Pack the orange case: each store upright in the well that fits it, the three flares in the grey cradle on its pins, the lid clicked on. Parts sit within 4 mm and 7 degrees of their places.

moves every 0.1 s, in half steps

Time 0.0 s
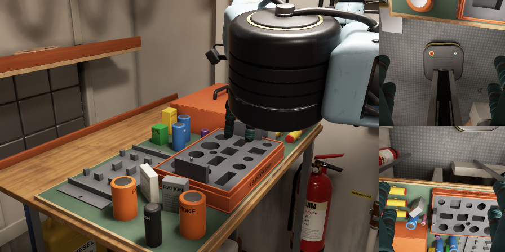C521 R593541466500600500453500412112t519434631i519566631m481566631r481434631e666509477 L528558402500600500547500588112t519566631i519434631m481434631r481566631e521518327

R501498496 L501498496
B503499499
B509495498
L499500499 B518490496
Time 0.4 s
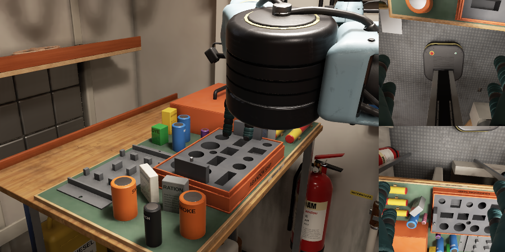C521 R593541467500600500452500412112t519434631i519566631m481566631r481434631e665508478 L527557403500600500547500588112t519566631i519434631m481434631r481566631e520518329

B527485493
B536481491
B543478490
B548475489
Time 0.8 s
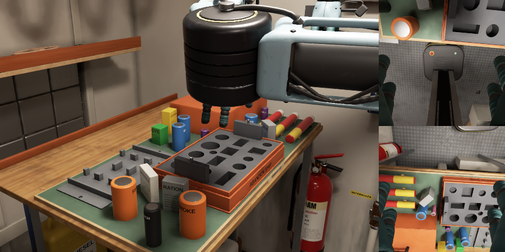C521 R585541484500600500450500413112t519434631i519566631m481566631r481434631e659508491 L518558422500600500550500587112t519566631i519434631m481434631r481566631e510518345

B551473487
B553471487
B554471487
B553472487
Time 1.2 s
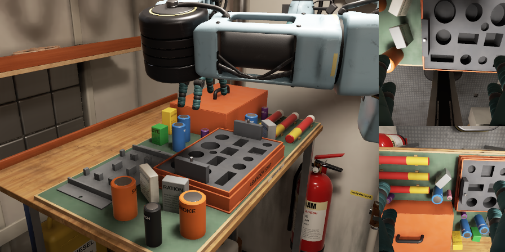C521 R576541507500600500447500415112t519434631i519566631m481566631r481434631e650508511 L507558448500600500553500585112t519566631i519434631m481434631r481566631e496518371

B551473487
B546475488
R502498494 L502498494 B540479490
B533483492
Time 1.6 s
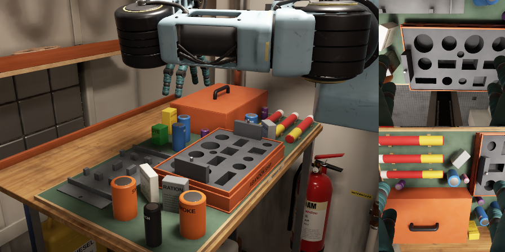C521 R569542527500600500444500417112t519434631i519566631m481566631r481434631e643509529 L498558470500600500556500583112t519566631i519434631m481434631r481566631e484518394

B525487494
B516492496
hold
hold
